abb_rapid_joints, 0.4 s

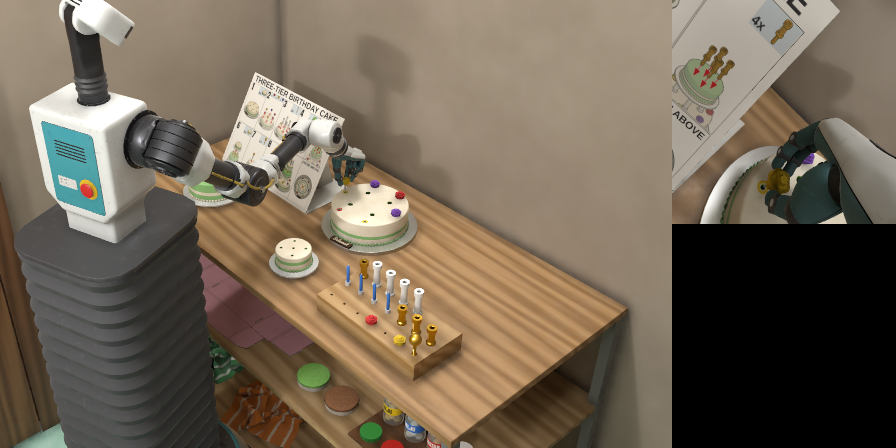R joints 43 0 53 -8 -59 12, 669 -247 127, 0 0 -100, 98 -18 0, 21, tips 16 27 124, 24 63 125, 7 64 126, -10 43 56, -22 42 51. Torso joints 446. Base. Camera -1228 -1228 1443, 73 39 -57, 47 -88 0
MoveAbsJ [43.0,-0.2,52.5,-7.6,-59.1,12.1], vmax, fine, tool0;
g_MoveTo 21.4;
Set_thumb [16.0,27.1,124.1];
Set_index [24.3,63.3,124.8];
Set_middle [6.6,63.7,125.7];
Set_ring [-9.9,42.6,56.1];
Set_little [-22.1,41.8,51.1];
Set_torso [446.4];
Set_base [0.0,0.0,0.0];

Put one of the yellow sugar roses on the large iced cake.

MoveAbsJ [43.3,-0.8,49.4,-10.4,-56.5,12.4], vmax, fine, tool0;
g_MoveTo 6.4;
Set_thumb [15.9,35.3,122.2];
Set_index [23.2,60.7,124.2];
Set_middle [6.5,59.5,124.5];
Set_ring [-10.1,42.9,56.7];
Set_little [-21.8,41.8,51.1];
Set_base [0.0,0.1,0.0];
